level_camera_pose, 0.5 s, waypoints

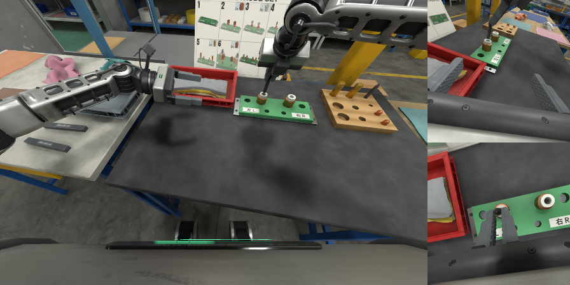R 183 254 438, 8 88 46, 99 0 -17, 11. L -51 267 392, 98 21 7, 7 0 -100, 110. Base. Head 0 55. Camera 1205, 0 82 57, 100 0 0
R546564360508588546599500483011 L487567348598521507507500400110 B500500500 E500500

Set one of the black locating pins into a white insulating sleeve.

R546565360508588546599500483007
